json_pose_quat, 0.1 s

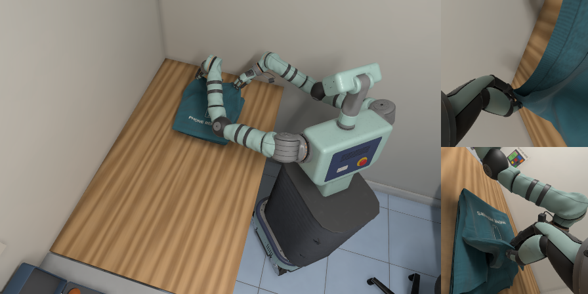R 560 213 963, 16 29 -95, -6 96 28, 1, tips 14 35 103, 17 48 105, 4 49 104. L 698 383 963, 17 52 -84, -89 45 10, 0, tips 13 -38 103, 19 -48 105, 4 -42 103. Base. Camera -392 765 2061, 50 -25 -83, -38 -92 5
{"right": {"position": [0.560, 0.213, 0.963], "rotation": [0.082, -0.019, 0.986, 0.143], "gripper": 0.001, "thumb": [0.014, 0.035, 0.103], "index": [0.017, 0.048, 0.105], "middle": [0.004, 0.049, 0.104]}, "left": {"position": [0.698, 0.383, 0.963], "rotation": [0.211, -0.488, 0.826, 0.187], "gripper": 0.000, "thumb": [0.013, -0.038, 0.103], "index": [0.019, -0.048, 0.105], "middle": [0.004, -0.042, 0.103]}, "base": [0.000, 0.000, 0.000]}

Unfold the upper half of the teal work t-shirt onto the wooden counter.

{"right": {"position": [0.535, 0.233, 0.984], "rotation": [0.077, -0.046, 0.988, 0.123], "gripper": 0.000, "thumb": [0.014, 0.039, 0.102], "index": [0.017, 0.043, 0.103], "middle": [0.004, 0.047, 0.104]}, "left": {"position": [0.673, 0.403, 0.984], "rotation": [0.215, -0.493, 0.826, 0.170], "thumb": [0.015, -0.052, 0.096], "index": [0.017, -0.035, 0.100], "middle": [0.003, -0.041, 0.102]}}
